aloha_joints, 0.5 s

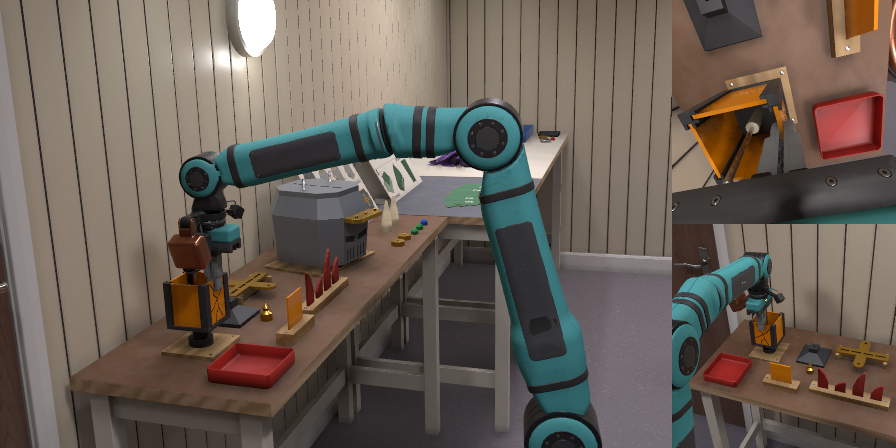R joints -21 9 93 0 78 -82, 701 242 142, 0 0 -100, -97 -23 0, 3. Camera -378 1415 641, 54 -81 -24, -84 -54 -4
[-0.362, 0.153, 1.631, 0.001, 1.354, -1.440, 0.03]

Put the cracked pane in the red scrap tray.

[-0.361, 0.145, 1.504, 0.001, 1.489, -1.440, 0.00]
